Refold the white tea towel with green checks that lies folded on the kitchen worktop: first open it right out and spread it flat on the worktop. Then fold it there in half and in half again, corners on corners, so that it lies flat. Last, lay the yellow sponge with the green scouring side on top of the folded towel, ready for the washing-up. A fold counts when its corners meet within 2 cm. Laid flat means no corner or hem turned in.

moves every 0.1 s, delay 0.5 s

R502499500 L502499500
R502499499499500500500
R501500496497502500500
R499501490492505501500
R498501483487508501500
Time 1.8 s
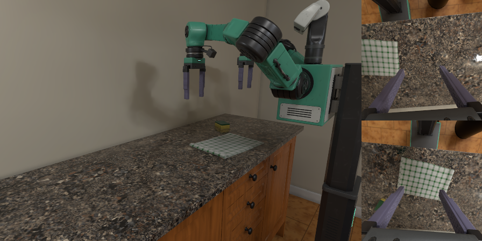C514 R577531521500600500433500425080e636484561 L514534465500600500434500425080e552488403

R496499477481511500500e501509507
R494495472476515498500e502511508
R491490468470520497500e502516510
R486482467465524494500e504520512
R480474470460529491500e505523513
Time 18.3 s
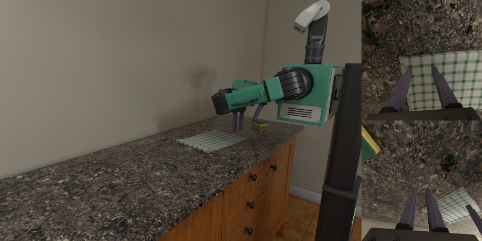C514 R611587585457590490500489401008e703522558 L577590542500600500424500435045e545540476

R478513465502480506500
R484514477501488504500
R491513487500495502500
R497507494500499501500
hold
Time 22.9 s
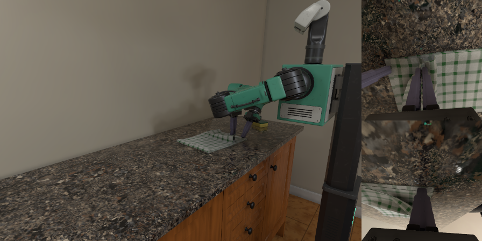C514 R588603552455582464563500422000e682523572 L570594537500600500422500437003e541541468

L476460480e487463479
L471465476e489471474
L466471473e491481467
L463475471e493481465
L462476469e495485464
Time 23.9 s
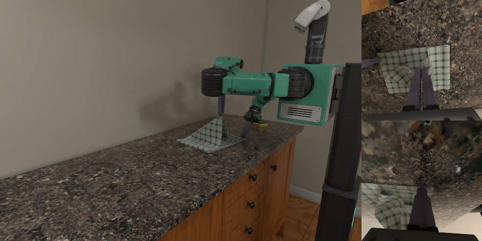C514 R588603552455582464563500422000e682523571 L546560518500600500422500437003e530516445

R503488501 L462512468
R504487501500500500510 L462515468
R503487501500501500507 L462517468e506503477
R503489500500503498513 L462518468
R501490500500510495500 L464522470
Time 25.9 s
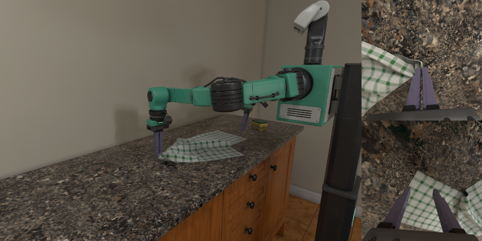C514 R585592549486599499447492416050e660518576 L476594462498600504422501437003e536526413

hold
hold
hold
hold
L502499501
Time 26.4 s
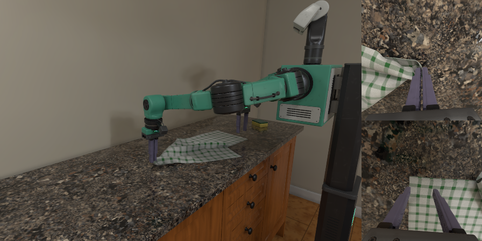C514 R584593546500600500422500437050e651517576 L473598459495600507422500437003e536527412

R502500501 L503498501
hold
R502500501
hold
hold
R502516497500498500500e496505500
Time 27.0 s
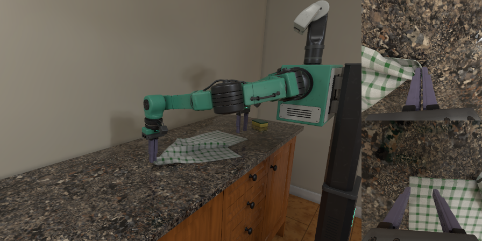C514 R584593546500600500422500437050e651517576 L473598460495600507422500437003e536527412

R503531496500496500500e492510500
R503529497
R503517500
R507508505
R512502509
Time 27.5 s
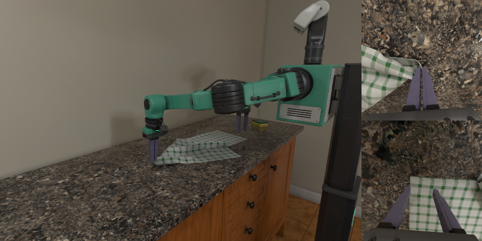C514 R584596546500600500423500436050e651518576 L473598460494600507422500437003e536527412

R515502512
R515502513500499500490
R513502510
R510502507500500499490
R508502505500500499490
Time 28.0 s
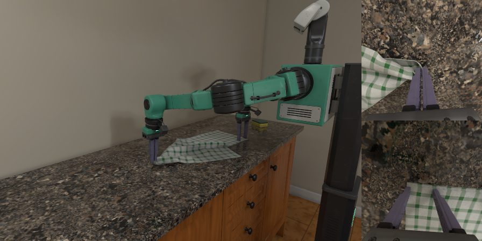C514 R586604547500600500425500434050e652521576 L473598459495600507422500437003e536526412

R507502504501500499490
R508502505501501499490
R508502505500501499490
R508502506
R508502506501500499490
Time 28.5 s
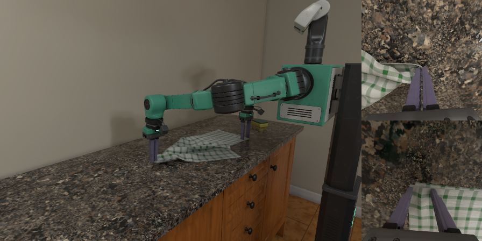C514 R591604551499600499425499433041e658521576 L473598460495600507422500437003e536526412

R508502505501500499490
R508502505500500499490
R507502504500500499490
R505500503501500499490
R504491501501500499494
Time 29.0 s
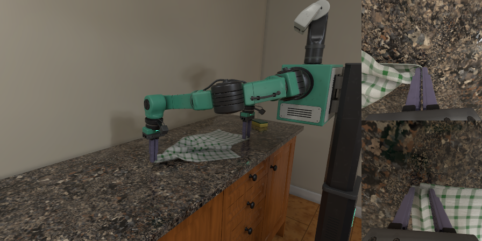C514 R593604554499600500425499434030e661521576 L473598460495600507422500437003e536526412

R502483500500500499494
R501485500500500500500
hold
hold
hold
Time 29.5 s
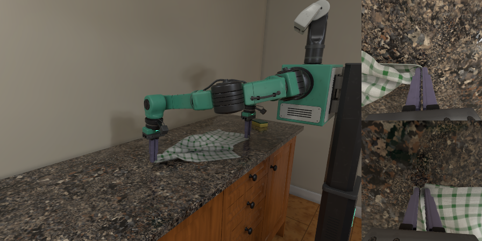C514 R595603555500600500425500434004e664521576 L473598460495600507422500437003e536526412

hold
L501500500500500500517
L501501500
L501502500500500500537
L502503500
L502502500500500500507
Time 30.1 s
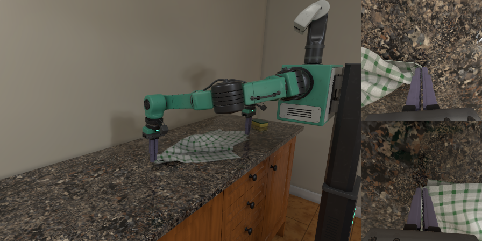C514 R595599555500600500425500434003e664520576 L473598460494600507422500437003e536526412

L502493501
L502483503500500500503
L505471506500499500500
L511465509499497500500
L521469513498492499500
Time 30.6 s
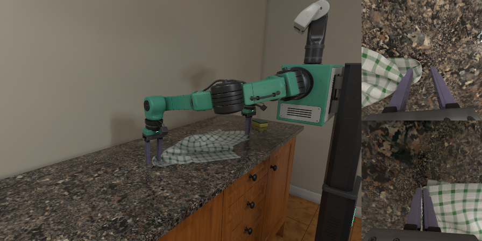C514 R595599555500600500425500434003e664520576 L473600460495600507422500437047e536527412

L532479517497488497500
L542489520496484496500
L548496522495482496500e499496501
L551499522495480496500
L552499522495480495500
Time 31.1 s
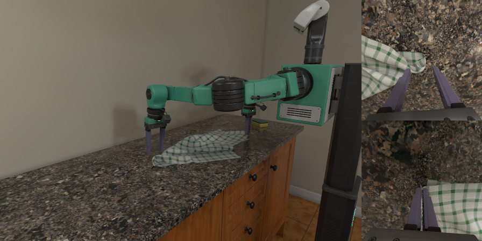C514 R595599555500600500425500434003e664520576 L477586464495600505426500433050e537524411

L552499523495480495500
L552499524495480495500
L552499523495480495500
L552500522495480495500
L553501519495480496500
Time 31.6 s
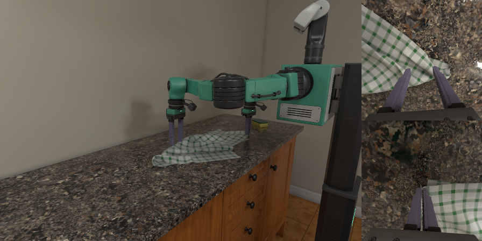C514 R595599555500600500425500434003e664520576 L501583475501600496452497413050e536523412

L553502515496480498500
L554503510497479500500e497501511
L554505507498479501500e498502509
L552505505498480501500e497502511
Re498498500 L548505504498482501500e497504513
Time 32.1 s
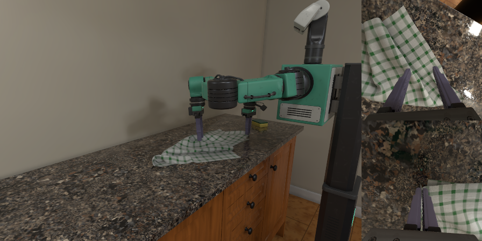C514 R595599555500600500425500434003e664520576 L528583488510599489486490401050e533525420

L537504503498486501500
L525503502499490500500
R501500499 L512502500
L504500499
hold
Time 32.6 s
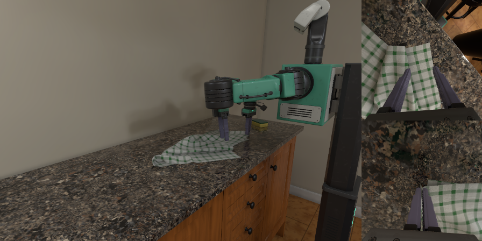C514 R595599555500600500425500434003e664520576 L555586492512599488522486404050e531526426

hold
hold
hold
hold
hold
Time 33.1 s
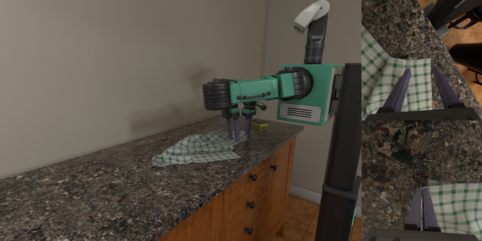C514 R595599555500600500425500434003e664519576 L562587493513598488530485406050e531527429

hold
L502507499504499497500
L503516498508499494500
L504525497511499490500
L505531497513499487500
L504529498512499489500
L502523499508499494500
L501515500504500497500
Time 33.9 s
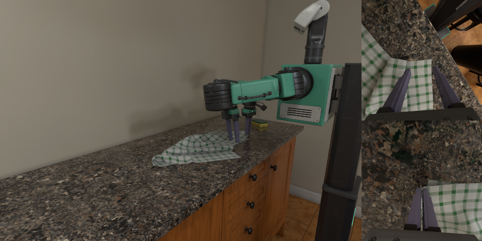C514 R595599555500600500425500434003e664519576 L562590493517598494531489405050e532528424

L502508500502500499500
hold
L501504500499500500490
hold
L501504501500500500490
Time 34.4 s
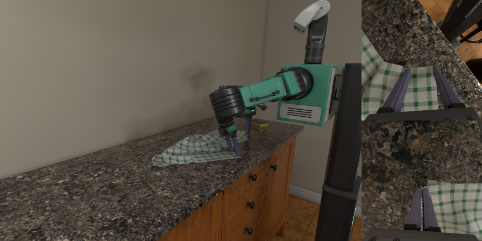C514 R595599555500600500425500434003e664519576 L563603492533594510531500405050e536531413

L501504500500499500490
L501504500499499500490
L501504500499500500490
L500504501500500500490
L500504501500500500490
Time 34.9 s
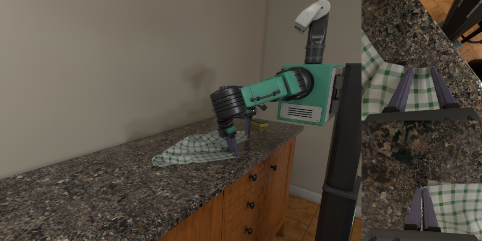C514 R595599555500600500425500434003e664519576 L563603492533594511531500405040e536531413

L500504501499500500490
L501504501499500500494
L501504501499500500494
hold
L499501501
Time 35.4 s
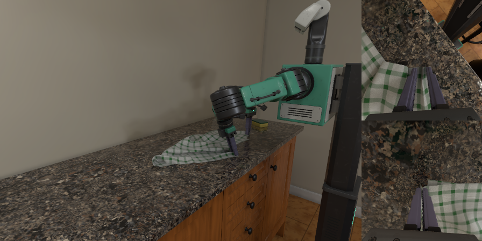C514 R595599555500600500425500434003e664519576 L563603493533594512531501405013e536531414

L493487507
L488473512
L491476508
L498490502
hold
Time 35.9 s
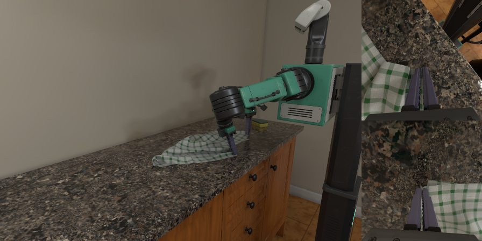C514 R595599555500600500425500434003e664519576 L563603493533594510531500405003e536532415

hold
hold
hold
R500495504 L494495500501504502500
R499488508500499500500 L486489500501509503500
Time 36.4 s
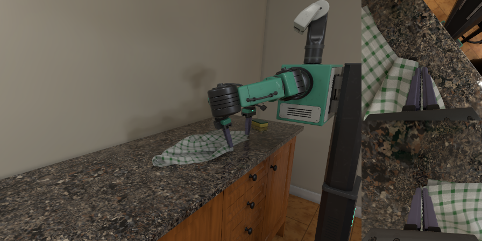C514 R595599555500600500425500434003e664519576 L559596497533594510531500405003e535530417

R497479515500498500500 L474482501501515505500
R495472521500498500500 L464476502502520507500
R494469524500497500500 L458473503502524509500e494488513
R494467525500497500500 L456471503502525509500
R494465526501497500500 L455469503502525510500
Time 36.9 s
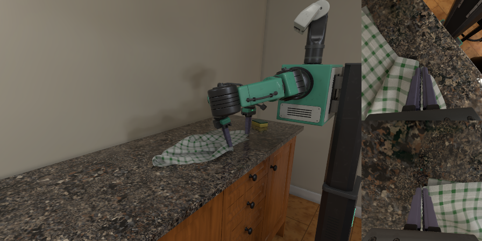C514 R595597557500600500426500433003e665518576 L556594497531594509525501403003e534529417

R493465526501497500500 L455469503502525510500
R490464526503497502500e495485499 L456468505503522511500
R486463528505498505500 L458466508504518513500
R482462530508499508500 L459463512506513515500
R480462531510499510500 L461462514508509516500
